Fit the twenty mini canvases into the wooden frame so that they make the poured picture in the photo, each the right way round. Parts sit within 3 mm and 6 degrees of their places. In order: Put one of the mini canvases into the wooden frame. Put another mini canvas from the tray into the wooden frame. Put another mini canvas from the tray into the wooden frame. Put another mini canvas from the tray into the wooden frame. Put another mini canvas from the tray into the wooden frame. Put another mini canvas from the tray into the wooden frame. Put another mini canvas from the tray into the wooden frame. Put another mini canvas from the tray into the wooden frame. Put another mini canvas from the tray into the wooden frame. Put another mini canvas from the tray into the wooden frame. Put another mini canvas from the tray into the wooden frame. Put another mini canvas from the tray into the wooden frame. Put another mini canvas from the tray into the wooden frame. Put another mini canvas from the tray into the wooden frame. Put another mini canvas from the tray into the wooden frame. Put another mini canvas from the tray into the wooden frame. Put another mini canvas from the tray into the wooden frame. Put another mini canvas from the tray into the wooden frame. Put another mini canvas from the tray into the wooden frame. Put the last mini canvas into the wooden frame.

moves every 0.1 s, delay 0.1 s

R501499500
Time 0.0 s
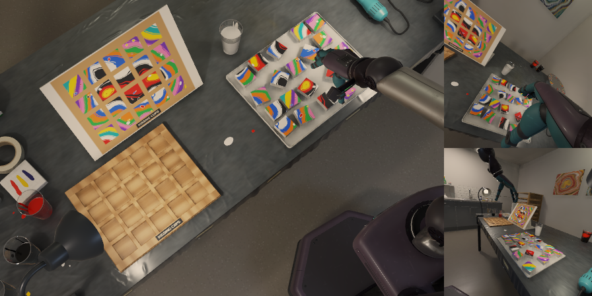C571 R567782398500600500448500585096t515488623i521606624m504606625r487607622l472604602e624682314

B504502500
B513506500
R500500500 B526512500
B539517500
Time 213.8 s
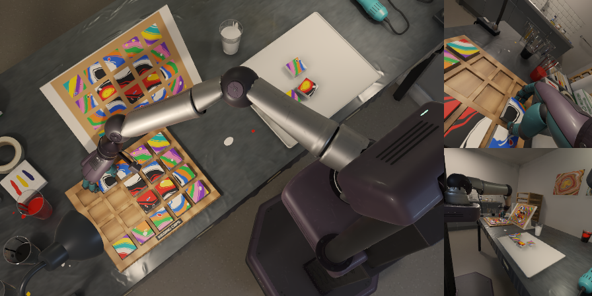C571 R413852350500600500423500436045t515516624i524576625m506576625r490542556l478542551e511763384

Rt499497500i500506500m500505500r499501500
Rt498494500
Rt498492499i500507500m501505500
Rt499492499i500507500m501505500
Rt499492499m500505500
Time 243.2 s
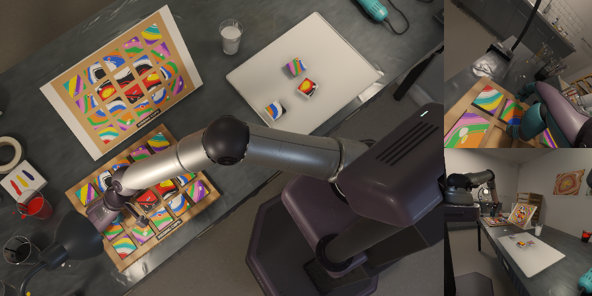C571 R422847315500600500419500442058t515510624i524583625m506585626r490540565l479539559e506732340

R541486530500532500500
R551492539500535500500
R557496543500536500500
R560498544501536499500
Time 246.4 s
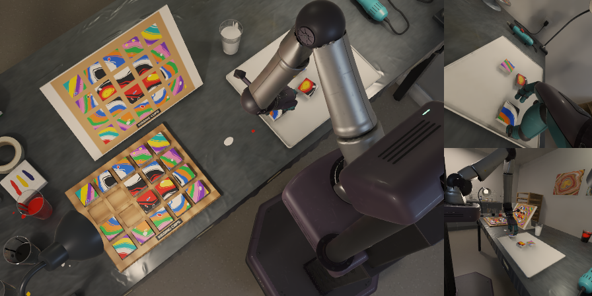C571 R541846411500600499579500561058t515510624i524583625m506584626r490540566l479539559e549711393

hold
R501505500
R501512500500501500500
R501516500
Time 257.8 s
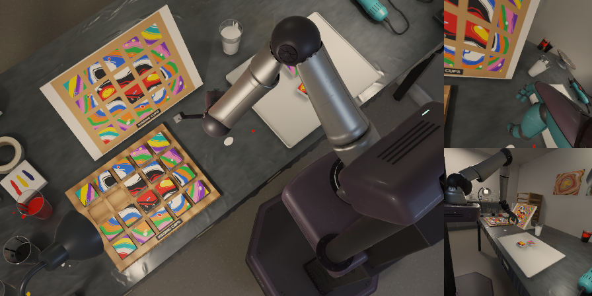C571 R497842404499600500503500600057t514514624i521586625m504586625r490543556l478542551e541711386

R566500529500513500500
R567500527500514500500
R568500524500514500500
R569499522500514500500
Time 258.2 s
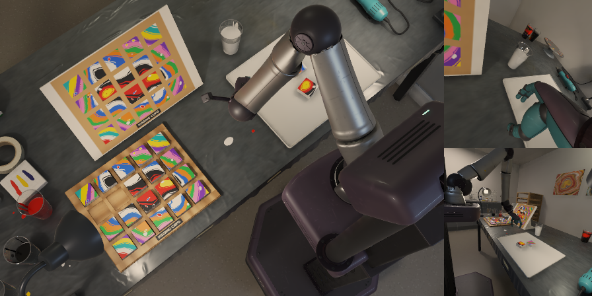C571 R519842415499600500519500598057t514514624i521586625m504586625r490543556l478542551e550708389

R570499521500513500500
R569500521500513500500
R567501520500513499500
R562503518500514499500
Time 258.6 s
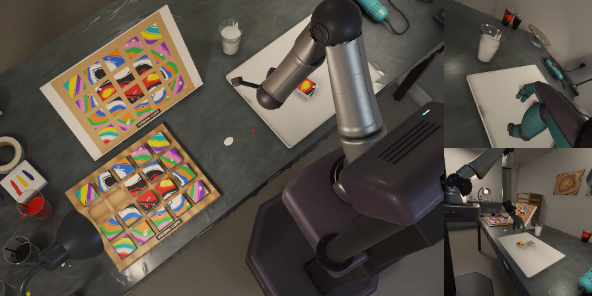C571 R544842423499600500535500594057t514514624i521586625m504586625r490543556l478542551e559705392

R555503516501514500500
R548504514501514500500
R540505512500513500500
R532507509500513500500
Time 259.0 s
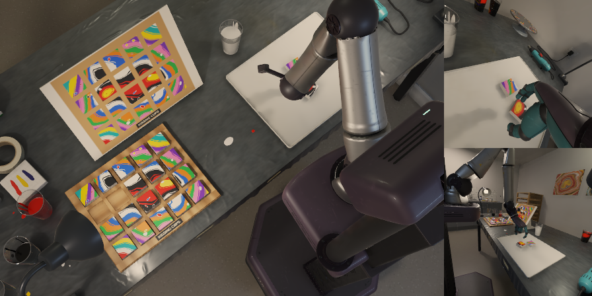C571 R559843428499600501548500588057t514514624i521586625m504586625r490543556l478542551e565706395

R524508506500512500500
R515508503500510499500
R509506502500507499500
hold
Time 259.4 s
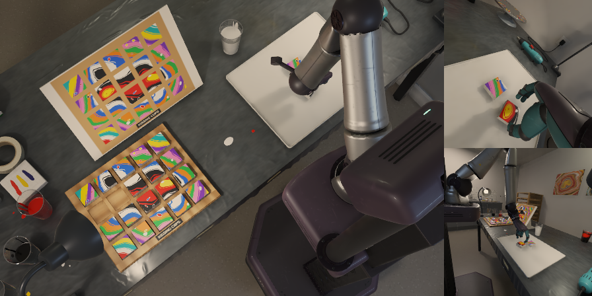C571 R567846431500600500560500580057t514514624i521586625m504586625r490543556l478542551e566708398

hold
hold
hold
R500506500t501496500i502497500m502497500r500497510l501497509
R500512500
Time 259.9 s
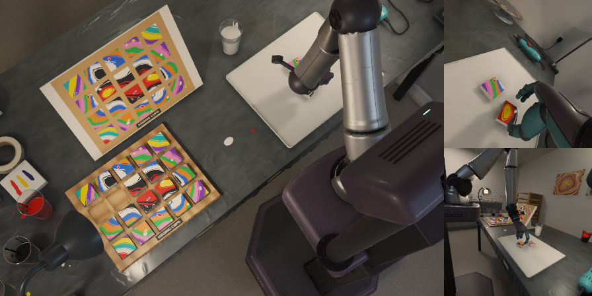C571 R567847431500600500561500579057t514514624i522585625m505585625r490542557l478541552e566709398

R500516500
R500515500i501499500r500500502l500500502
R500512500r500500501l500500501
R501510499
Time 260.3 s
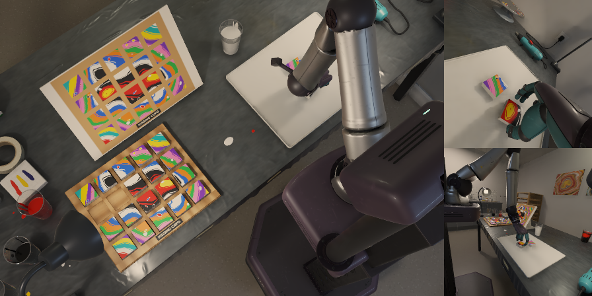C571 R567852431500600500561500579057t514511624i524583625m506583625r490540565l479539559e565714402

R501507499
R501505499
hold
hold
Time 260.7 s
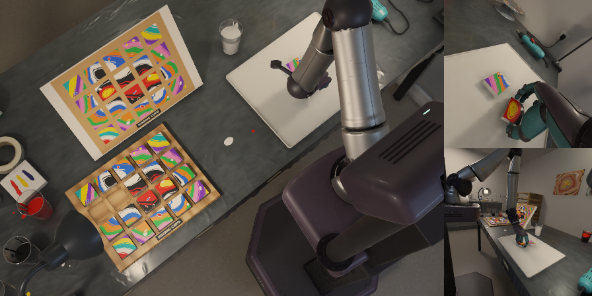C571 R567854431500600500561500579057t514511624i524583625m506583625r490540566l479539560e564716404

hold
Rt501506500i500495500m500495500
hold
Ri500495500m500495500
Rt500504500i500495500m500495500
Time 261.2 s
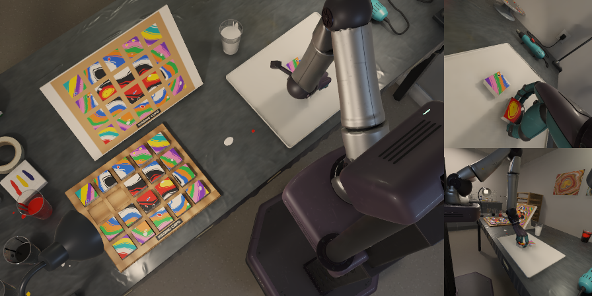C571 R567854431500600500561500579049t515515624i524579625m506579625r490540566l479539560e564716404

Rt500499500i500495500m500500501
Rt500503500i500499500m500499500l500500499
Rt501510499i499498500m500497499r500500498l500501498
Rt501516498i499496499m500494498r500500497l501500497
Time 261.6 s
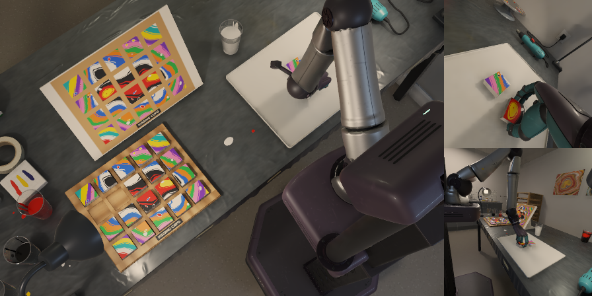C571 R567854431500600500561500579047t515515624i524577625m506578625r490540566l479539559e564716404

R501498499i499494499l501501497
R501493499t501515498i500492499m500492498r500500497
R500485499500499500500r500500497l501500497
R498476498500494500500l500500498
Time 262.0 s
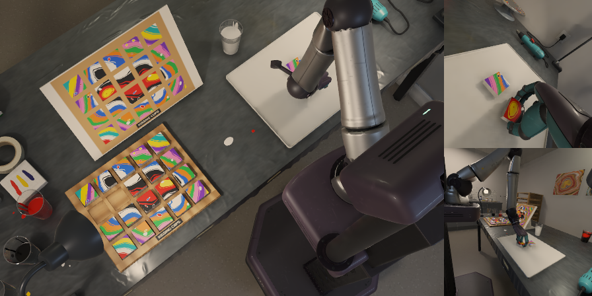C571 R567851431500600500560500580045t515517624i524577625m506577625r490540561l479539555e565714403

R493471495500488500500i499492499r500500497l500500498
R480473487500481501500l500500498
R466480478500475501500e500481480
R453487469500471500500r500501497l500501498e492489485
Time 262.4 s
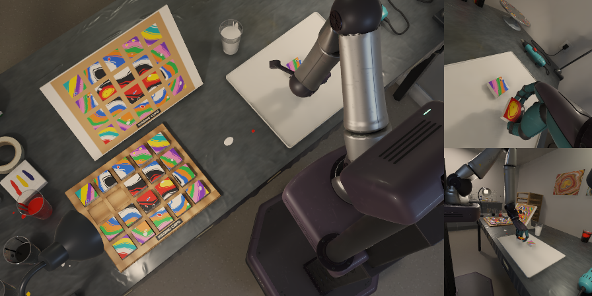C571 R562844427500600500545500589045t515517624i524577625m506577625r490540559l479540553e566706395

R445492464500469500500
R440495462500468500500
R439498461500468501500
R439499460500469501500r499501499l500501499
